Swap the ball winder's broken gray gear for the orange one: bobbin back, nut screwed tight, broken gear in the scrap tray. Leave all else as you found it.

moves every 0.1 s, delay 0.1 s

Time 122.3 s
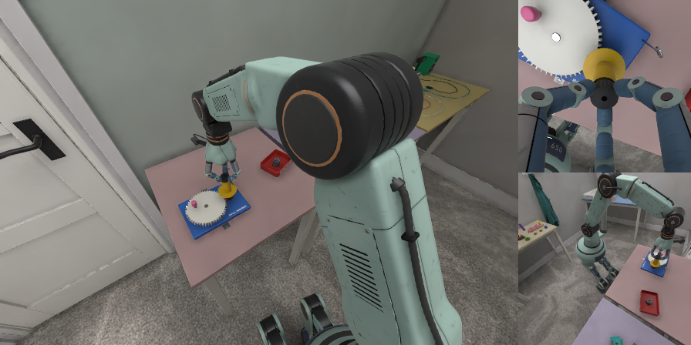C546 R467621358499600500588501548022t500481646i516509646m484509646e516527293 E477547

R500500500499553500500
R499501500499552500500
R499500500500552500500
R500500500500548500500
R500501500500530500500
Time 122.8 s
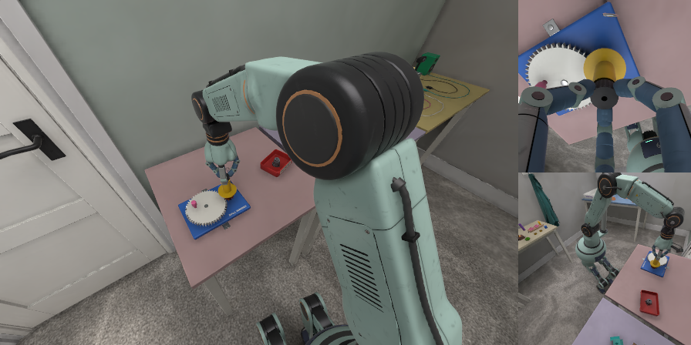C546 R467621358499600500584501445022t500481646i516509646m484510646e516527292 E477547

hold
hold
R500500500500500500500
Rt500512494i485491492m514491492
R500500500500499500500t500504498i495497498m505497498
R500500500499498500500t500499500i501501500m499500500
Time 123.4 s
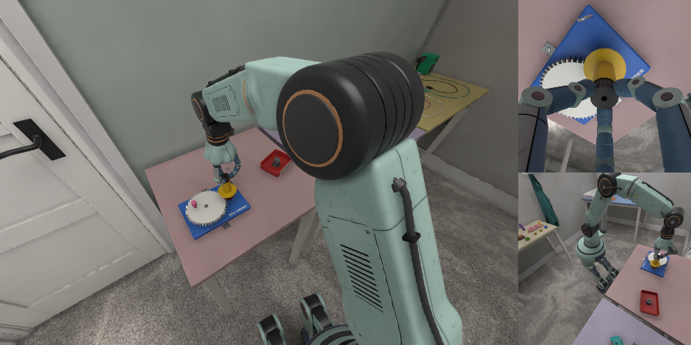C546 R467621358499600501573501431022t500481646i517509646m484510646e516527292 E477547

R499501500499497500500t500497500i503502500m497502500
R500501500500495499500t500495500i504502500m496502500
R500500500500489499500t500496500m497502500
R500500500500480500500i503502500m497502500
R500500500500466500500t500499500
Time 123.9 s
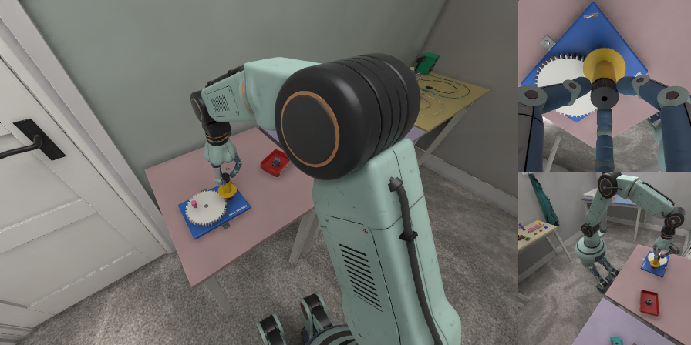C546 R467621358500600500581500442032t500475646i521511646m480512646e516527293 E477547

R500500500500453500500t500499500i502502500m498501500
R500500501500447500500t500499501
R500500501500445500500t500499501
R500500500500446500500
R500500500500446500500t500499500
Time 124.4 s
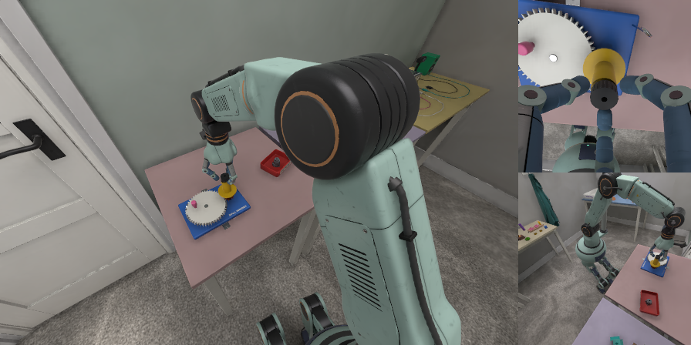C546 R467621358500600500596500529036t500474647i523513646m477513646e516528293 E477547

R500500500500446500500
R500500500500447500500
R500500500500445500500
R500500500501445500500
R500500500501446500500
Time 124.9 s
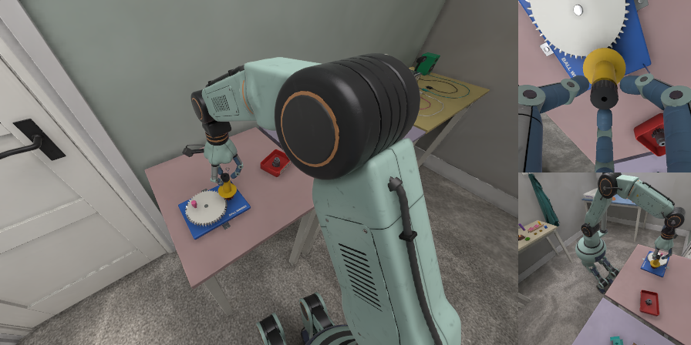C546 R467621358500600500515500599037t500473647i523514646m477513646e516527293 E477547

R500500500500446499500
R500500500500447499500
R500500500500446500500
R500500500500446500500
R500500500500446499500
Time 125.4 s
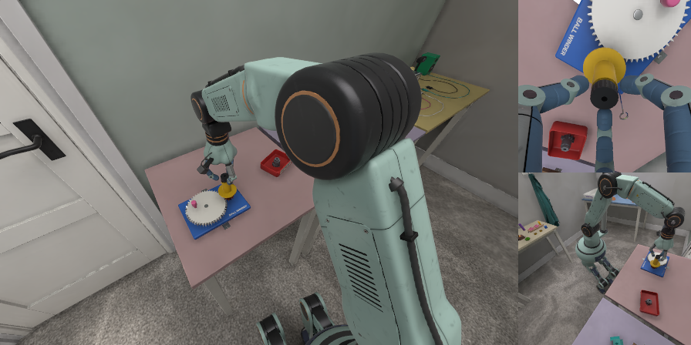C546 R467621358500600500430500572037t500473647i523514646m477513646e516527293 E477547

R500500500500446499500
R500500500500446500500
R500500500500446500500
R500500500500446500500
R500500500500447500500
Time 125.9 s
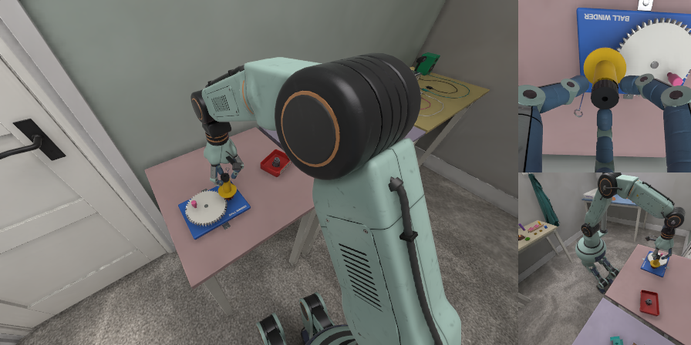C546 R467621358500600500403500478037t500473647i523514646m477513646e516527293 E477547

R500500500501447500500
R500500500501446500500
R500500500500446499500
R500500500500446499500
R500500500500446500500
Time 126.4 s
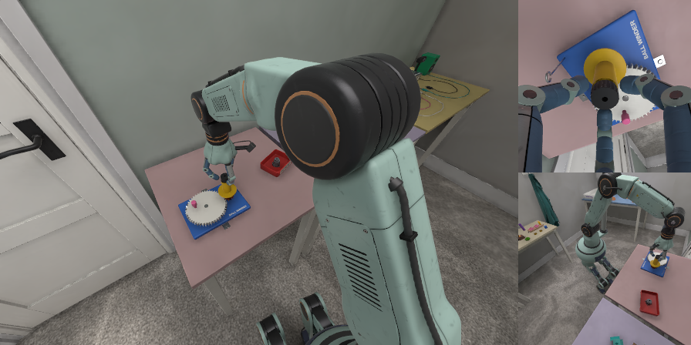C546 R467621358500600500468500405037t500473647i523514646m477513646e516527293 E477547

R500500500500446500500
R500500500501450500500
R500500500501469500500
R500500500500489500500
hold
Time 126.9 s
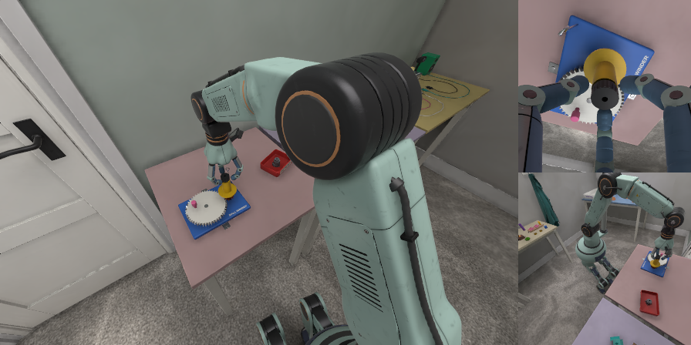C546 R467621358500600500545500411037t500473647i523514646m477513646e516527293 E477547

hold
Rt500505500i496498500m503498500
R500500500500501500500
R500500500500502500500t500505500
R500500500500502500500t500505500i496498500m503498500
R500500500500503500500t500505500i497498500m503498500
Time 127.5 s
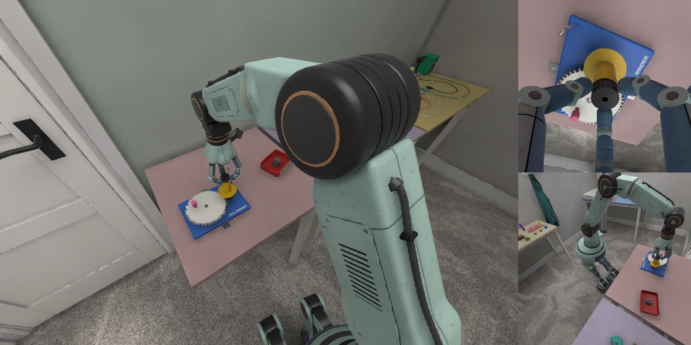C546 R467621358500600500543500410029t500478647i520512646m480511646e516527293 E477547

R500500500500508500500t500505500i496498500m503498500
R500500500500525500500t500500499i501500500m501500501
R500500499500542500500t500507497i492495496m507496497
R500501499500550500500t500513493i484491491m515491491
R500500500500551500500t500518491i478488487m521488487
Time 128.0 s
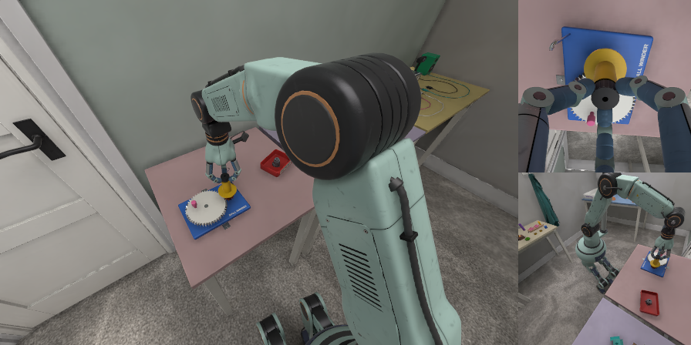C546 R467621358500600500508500400025t500480647i518510647m482511647e516527293 E477547

R500500500500552500500i479489488m519488488
R500500500500551501500
R500499500500551501500m518488489
R500499500499552501500
R499500500499552500500
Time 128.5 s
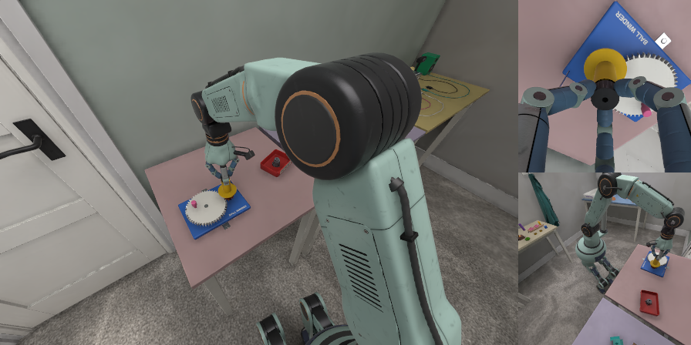C546 R467621358500600500422500437022t500482646i517510646m484510645e516527293 E477547

R500500500500552500500
R500499500500552500500
R499499500500552501500
R499500500500551501500
R500500500500551500500
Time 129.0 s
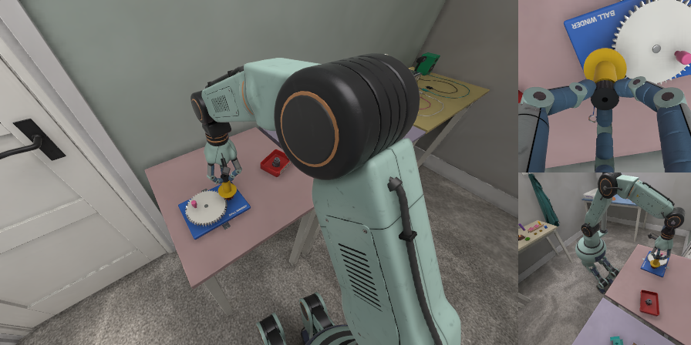C546 R467621358500600500408500539022t500481646i517510646m483509645e516527293 E477547

R500500500500552500500
R500500500500552500500
R500499500500552501500
R500500501500551501500
R500500501500551500500
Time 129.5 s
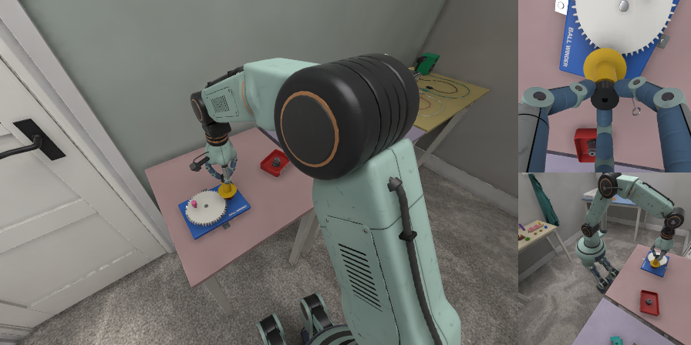C546 R467621358500600500482500598022t500481646i517510646m483509645e516527293 E477547

R500500500500551500500
R500500500500552500500
R500500500500551500500
R500500500500552500500
R500500500500552500500
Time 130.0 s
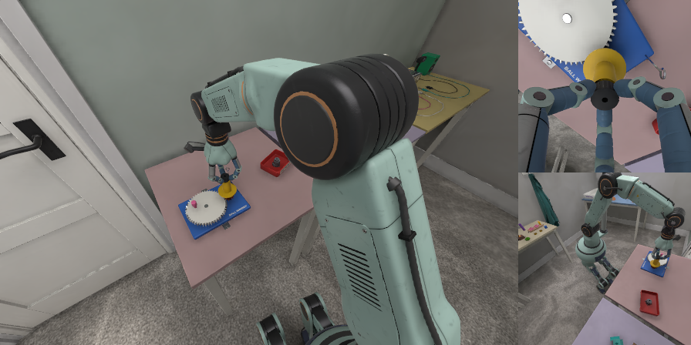C546 R467621358500600500563500577022t500482646i516510646m483509645e515528293 E477547

R500500500500551500500
R500500500500552500500
R500500500500551500500
R500500500500551500500
R500500500501552500500
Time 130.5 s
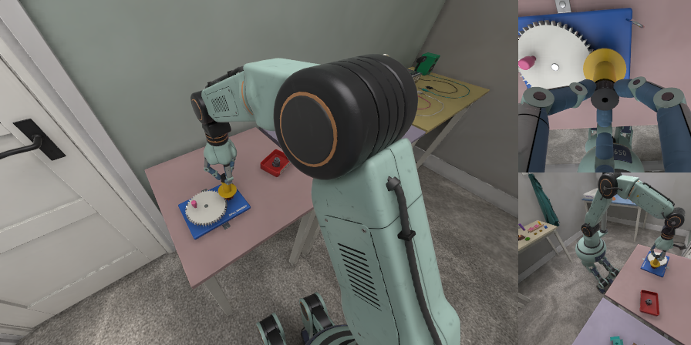C546 R467622358500600499600500491022t500482646i517510646m483509645e515528293 E477547

R500500500501548500500
R500500500500530500500
hold
Rt500514494i484491491m515489491
Rt500511495i487492493m512491493
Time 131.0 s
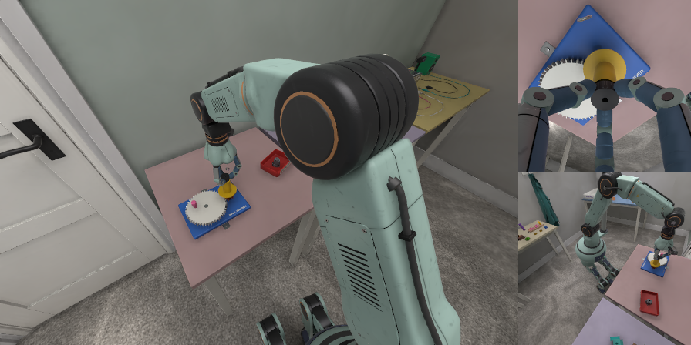C546 R467622358500600500573500431022t500481646i517510646m483509646e515528293 E477547

Rt500509496i490494495m509493495
R500500500500499500500t500503499i496498499m504498499
R500500500500498500500t500499500i501500500m500501500
R500500500500497500500t500497500i502501500m498502500
R500500500500495500500t500495500i504502500m496502500
R500500500500489500500t500494500i505503500m495503500
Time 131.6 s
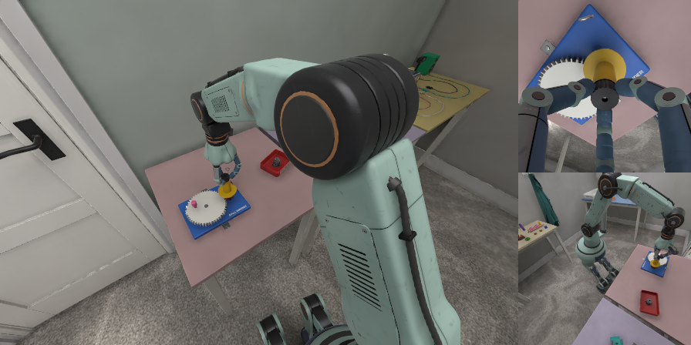C546 R467621358500600500575500434026t500479646i518511646m481510646e515528293 E477547

R500500500500480500500
R500500500500466500500
R500500500500453500500
R500500500500448500500
R500500500500446500500
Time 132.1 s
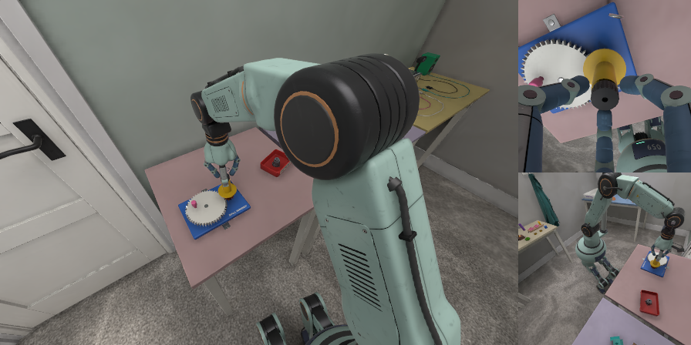C546 R467621358500600500598500479037t500473646i523514646m477513646e515528293 E477547

R500500500500445500500
R500500500500445500500
R500500500500446500500
R500500500500447499500
R500500500500447499500
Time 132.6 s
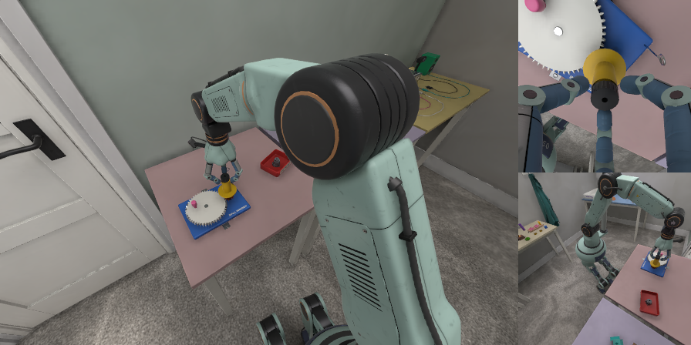C546 R467621358500600500568500573037t500473646i523514646m477513646e516528293 E477547

R500500500500446500500
R501500500500446500500
R501500500500446500500
R500500500500446500500
R499500500500447500500
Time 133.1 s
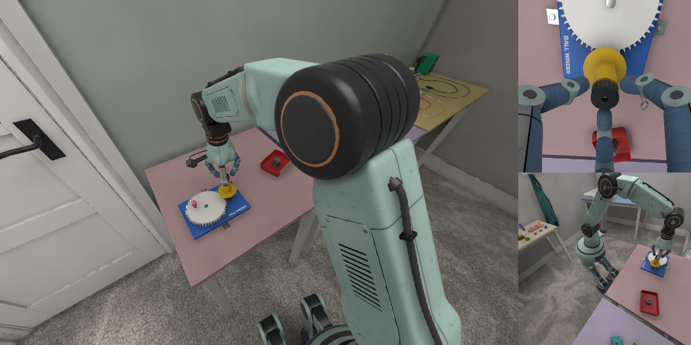C546 R468621358500600500473500596037t500473646i523514646m477513646e516527293 E477547

R500500500500447500500
R500500500500446499500
R500500500501446499500
R500500500500446500500
R500500500500446500500
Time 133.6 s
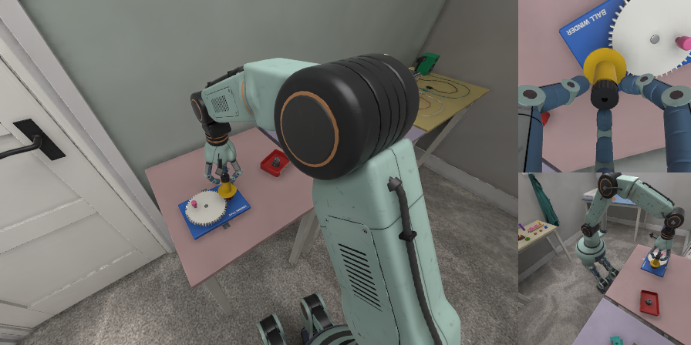C546 R467621358500600500404500528037t500473646i523514646m477513646e516527293 E477547

R500500500500446500500
R500500500500446500500
R500500500501447500500
R500500500501446499500
R500499500500446499500
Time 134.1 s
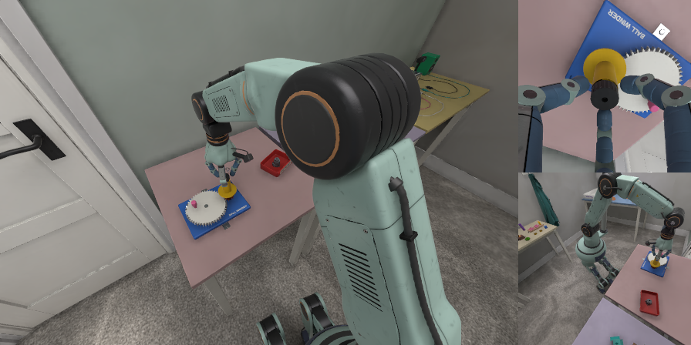C546 R467621358499600500426500433037t500473646i523514646m477513646e516527293 E477547

R500500500500445500500
R500500500500446500500
R500500500500446500500
R500500500500449500500
R500500500501469500500
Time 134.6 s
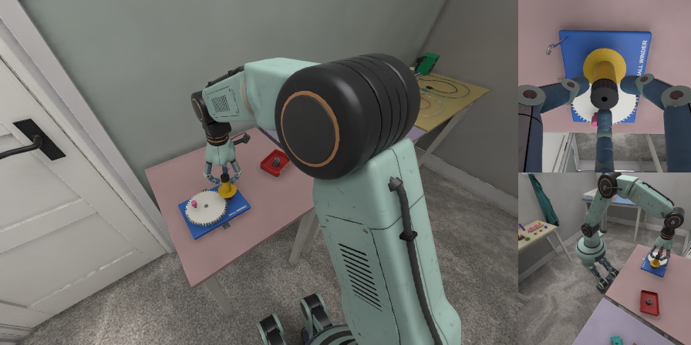C546 R467621358500600500519500402037t500473646i523514646m477513646e516527293 E477547

hold
R500500500500499500500
hold
Rt500505500i497498500m504498500
hold
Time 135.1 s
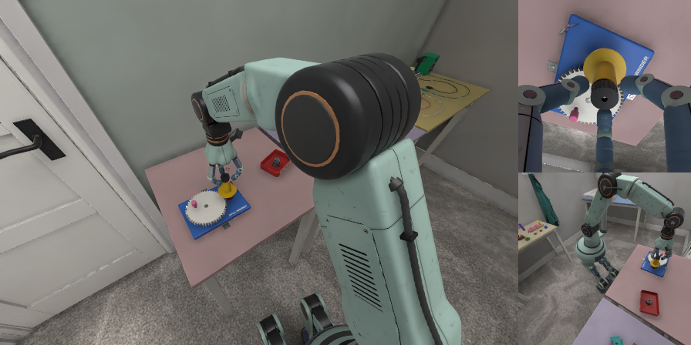C546 R467621358500600500545500411037t500473646i523514646m477513646e516527293 E477547

Ri497498500
R500500500500502500500t500505500i496498500m504498500
R500500500500503500500t500505500i497498500
R500500500500503500500t500502500i497498500m503498500
R500500500500507500500t500499500i496498500m499500500
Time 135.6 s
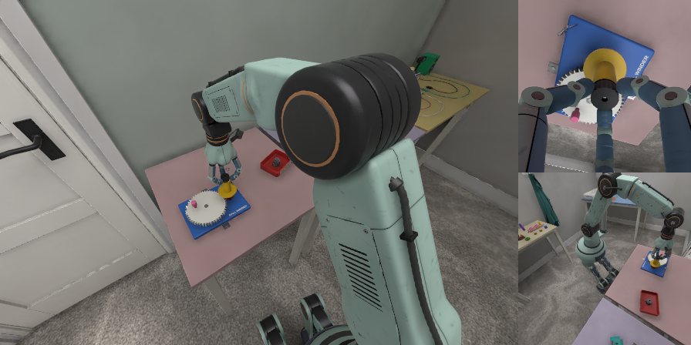C546 R467621358500600500543500410026t500480647i519511646m481511646e516527293 E477547

R500500500500525500500t500511495i488493494m513493494
R500500500500543500500t500523488i475486484m525485484
R500500500500551500500t500528484i470483477m531482477
R500500500500551500500t500528483i467482475m532480475
R500500500499553500500m532480475
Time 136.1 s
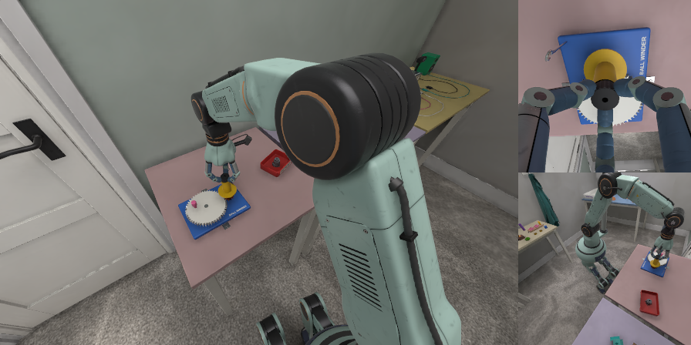C546 R467622358500600500489500401021t500482646i517509646m484510646e516527293 E477547

R500499500499553501500
R500499500500552501500m531480475
R499499500500552500500
R499499500500552500500
R499499500500553500500
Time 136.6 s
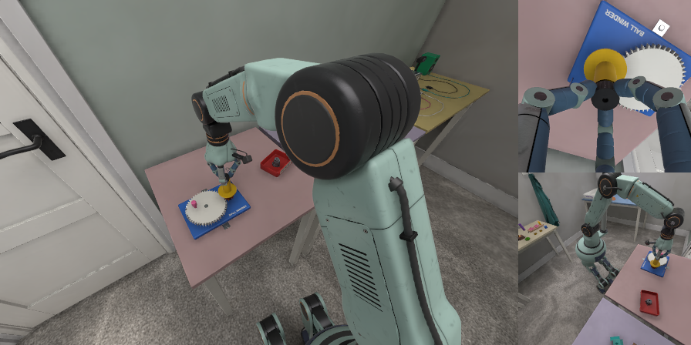C546 R467622358500600500406500465021t500482646i517509646m484510645e515527293 E477547

R499499500500552501500
R499500500500552501500
R499500501500553500500
R499499501500553500500
R499499501500552501500
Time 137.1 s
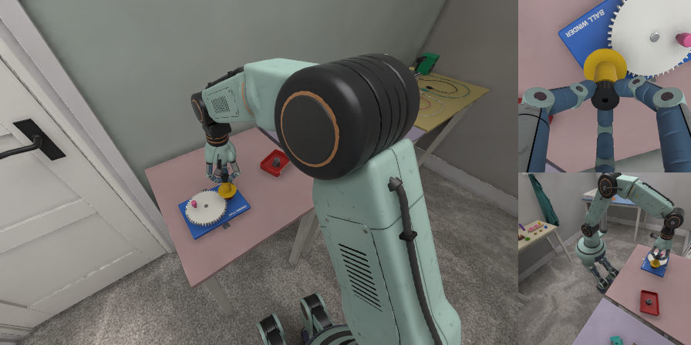C546 R467622358501600500419501559021t500482646i517509645m484510645e515528293 E477547

R500500501500552501500
R500500501500553501500
R500500501500553500500
R500499501500552500500
R500500501500553500500i467483475m531479475
